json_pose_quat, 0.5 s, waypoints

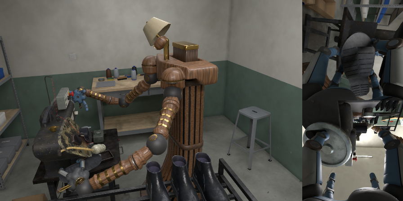R 722 -254 1169, 17 98 0, -70 12 70, 194, tips 0 -104 181, 110 0 179, 0 110 179, -110 0 179. L 769 360 927, 23 -92 -32, 80 -1 60, 96, tips 0 77 178, 39 -7 178, 3 -38 178, -74 11 178. Base. Camera 635 1615 1823, -26 -90 -36, -96 29 -4
{"right": {"position": [0.722, -0.254, 1.169], "rotation": [0.329, -0.215, 0.672, 0.628], "gripper": 0.194, "thumb": [0.000, -0.104, 0.181], "index": [0.110, 0.000, 0.179], "middle": [0.000, 0.110, 0.179], "ring": [-0.110, 0.000, 0.179]}, "left": {"position": [0.769, 0.360, 0.927], "rotation": [0.552, 0.686, 0.436, -0.185], "gripper": 0.096, "thumb": [0.000, 0.077, 0.178], "index": [0.039, -0.007, 0.178], "middle": [0.003, -0.038, 0.178], "ring": [-0.074, 0.011, 0.178]}, "base": [0.000, 0.000, 0.000]}

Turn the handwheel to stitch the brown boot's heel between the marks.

{"right": {"position": [0.803, -0.262, 1.221], "rotation": [0.327, -0.211, 0.676, 0.626], "gripper": 0.195, "thumb": [0.000, -0.114, 0.178]}, "left": {"position": [0.768, 0.360, 0.927], "rotation": [0.549, 0.691, 0.432, -0.184], "gripper": 0.081, "thumb": [0.002, 0.043, 0.172], "index": [0.001, 0.020, 0.154], "middle": [-0.016, 0.003, 0.154], "ring": [-0.036, -0.024, 0.169]}}
